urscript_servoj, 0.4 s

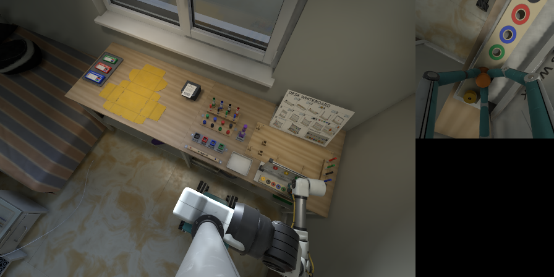R joints -15 35 -1 116 31 -95 17, 341 -417 48, 3 -2 -100, 100 -3 3, 15, tips 0 -15 198, 10 6 198, -14 7 199. Torso joints 502. Base. Camera 23 14 1255, 33 16 -93, 42 -91 0
servoj([-0.2651, 0.6037, -0.0226, 2.0215, 0.5414, -1.6506, 0.2959])
rq_move(233)
set_thumb([0.000, -0.015, 0.198])
set_index([0.010, 0.006, 0.198])
set_middle([-0.014, 0.007, 0.199])
set_torso([0.502])
set_base([0.000, 0.000, 0.0000])

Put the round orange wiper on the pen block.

servoj([-0.2647, 0.6035, -0.0228, 2.0190, 0.5421, -1.6491, 0.2948])
rq_move(225)
set_thumb([0.000, -0.017, 0.198])
set_index([0.013, 0.008, 0.198])
set_middle([-0.017, 0.009, 0.199])
set_base([0.000, 0.000, -0.0001])
